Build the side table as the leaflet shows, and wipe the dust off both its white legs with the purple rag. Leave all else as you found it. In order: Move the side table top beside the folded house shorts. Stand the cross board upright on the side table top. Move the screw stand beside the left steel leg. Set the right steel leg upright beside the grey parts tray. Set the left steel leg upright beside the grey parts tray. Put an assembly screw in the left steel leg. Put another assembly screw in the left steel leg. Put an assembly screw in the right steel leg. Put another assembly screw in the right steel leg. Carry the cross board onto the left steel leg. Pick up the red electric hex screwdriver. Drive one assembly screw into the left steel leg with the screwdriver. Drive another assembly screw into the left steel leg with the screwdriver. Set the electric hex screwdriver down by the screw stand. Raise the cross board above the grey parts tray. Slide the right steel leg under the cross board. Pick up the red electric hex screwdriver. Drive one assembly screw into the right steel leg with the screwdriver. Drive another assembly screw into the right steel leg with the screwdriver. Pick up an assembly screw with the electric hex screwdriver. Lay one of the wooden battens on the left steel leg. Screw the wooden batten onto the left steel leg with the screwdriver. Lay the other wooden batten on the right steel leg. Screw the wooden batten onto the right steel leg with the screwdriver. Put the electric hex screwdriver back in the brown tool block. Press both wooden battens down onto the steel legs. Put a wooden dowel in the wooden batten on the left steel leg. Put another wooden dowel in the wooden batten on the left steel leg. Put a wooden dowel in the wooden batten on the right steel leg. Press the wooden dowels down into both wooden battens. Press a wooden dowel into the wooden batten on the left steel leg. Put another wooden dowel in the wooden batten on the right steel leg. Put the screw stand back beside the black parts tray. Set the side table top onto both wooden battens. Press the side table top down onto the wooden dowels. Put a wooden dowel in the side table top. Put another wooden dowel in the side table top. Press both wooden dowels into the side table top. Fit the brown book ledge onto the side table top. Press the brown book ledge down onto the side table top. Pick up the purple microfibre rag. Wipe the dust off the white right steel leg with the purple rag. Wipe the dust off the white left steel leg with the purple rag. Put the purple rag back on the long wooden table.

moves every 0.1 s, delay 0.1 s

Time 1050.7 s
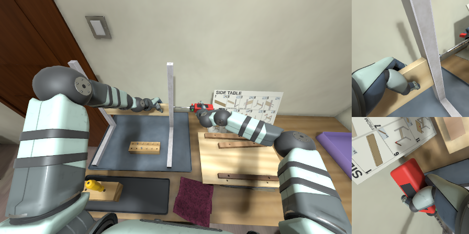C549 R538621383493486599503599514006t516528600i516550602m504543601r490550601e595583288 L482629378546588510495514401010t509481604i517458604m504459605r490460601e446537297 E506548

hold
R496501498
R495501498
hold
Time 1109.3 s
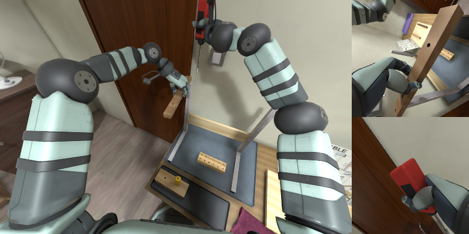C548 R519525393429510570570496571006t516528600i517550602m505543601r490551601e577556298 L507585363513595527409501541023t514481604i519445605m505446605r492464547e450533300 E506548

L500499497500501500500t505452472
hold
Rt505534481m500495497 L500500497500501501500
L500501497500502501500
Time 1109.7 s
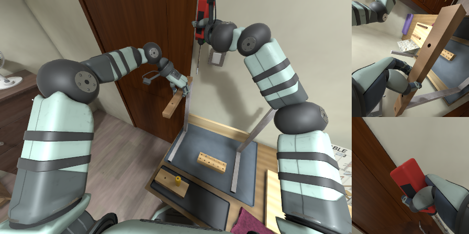C548 R519525393429510570570496571006t516528600i517550602m505543601r490551601e577556298 L507585363513595527409501542023t513481604i519445605m505446605r492464547e450533301 E506548

L501501498501502501500
L501500498501502501500
L501500497500502501500
L501500497500502501500
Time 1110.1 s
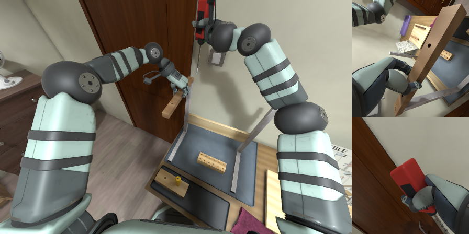C548 R519525393429510570570496571006t516528600i517550602m505543601r490551601e577556298 L507586363513596527411499545023t513481604i519445605m505446605r492464547e450535302 E506548

L501500498
L501500498500501500500
L500500497500501500500
hold
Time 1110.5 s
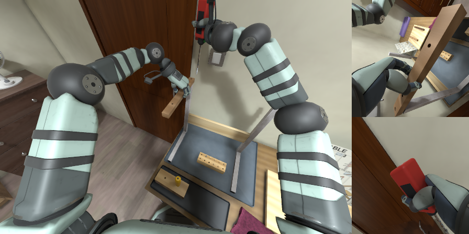C548 R519525393429510570570496571006t516528600i517550602m505543601r490551601e577556298 L508586363513596526412499547023t513481604i519445605m505446605r492464547e451536302 E506548

hold
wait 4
Lt505452471
hold
hold
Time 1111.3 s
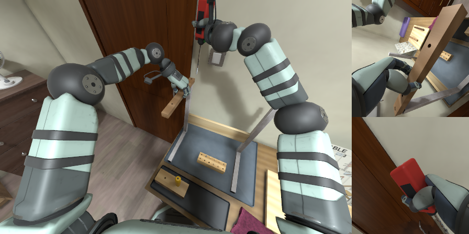C548 R519525393429510570570496571006t516528600i517550602m505543601r490551601e577556298 L508586363513596527412499547023t512481604i519446605m505446605r492464547e451536302 E506548

hold
hold
L498499498
hold
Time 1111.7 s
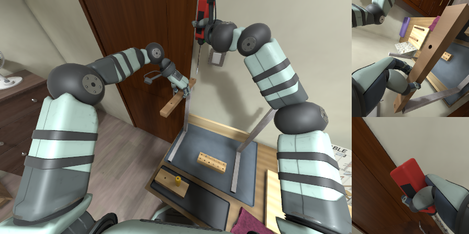C548 R519525393429510570570496571006t516528600i517550602m505543601r490551601e577556298 L508586363513596527412499547023t511481604i519446605m505445605r492464547e450536302 E506548

L498499498
hold
L499500497t508453472m499525486
hold
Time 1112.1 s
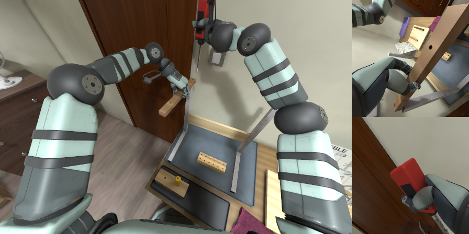C548 R519525393429510570570496571006t516528600i517550602m505543601r490551601e577556298 L507586363513596526412499547023t510481604i519446605m505445605r492464547e450536302 E506548

L500500497
L500501497
hold
hold
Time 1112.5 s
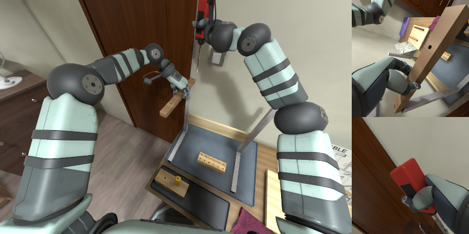C548 R519525393429510570570496571006t516528600i517550602m505543601r490551601e577556298 L507587363513596526412499547023t510481604i519446605m504445605r492464547e450536302 E506548

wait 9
L499498497
hold
L500498497500499499500
L500498497500498499500
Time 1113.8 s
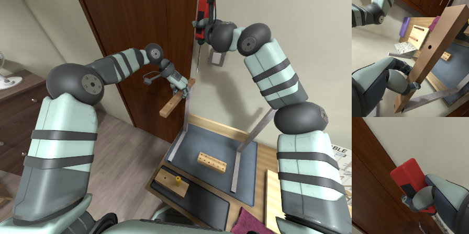C548 R519525393429510570570496571006t516528600i517550602m505543601r490551601e577556298 L507587363513596527412499547023t510481604i519446605m504445605r492464547e450536302 E506548

L500498497500498499500
L500499497500498500500
L500499497500498500500
L500499497500498499500
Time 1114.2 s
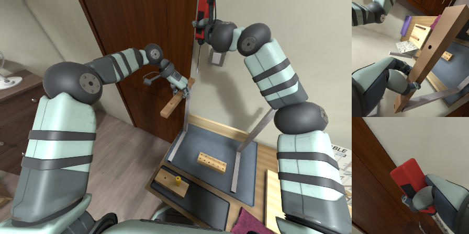C548 R519525393429510570570496571006t516528600i517550602m505543601r490551601e577556298 L507587363513596527410500544023t510481604i519446605m504445605r492464547e450534301 E506548

L500499497500498499500
hold
L499499497500499500500t509453472
hold
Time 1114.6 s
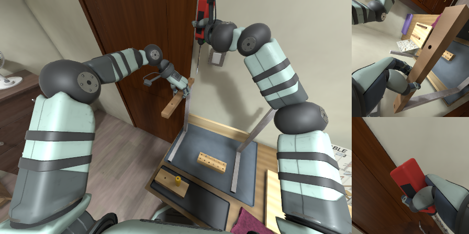C548 R519525393429510570570496571006t516528600i517550602m505543601r490551601e577556298 L507587363513596527409501542023t510481604i519446605m504445605r492464547e450533301 E506548

L500499498
hold
hold
hold
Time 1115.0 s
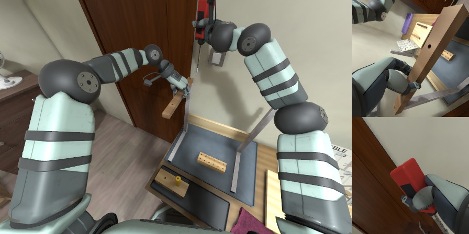C548 R519525393429510570570496571006t516528600i517550602m505543601r490551601e577556298 L507587363513596527409501541023t512481604i519445605m504445605r492464547e450533301 E506548

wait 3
L501499497
L502499496
L502500496
L501501497
L500502497
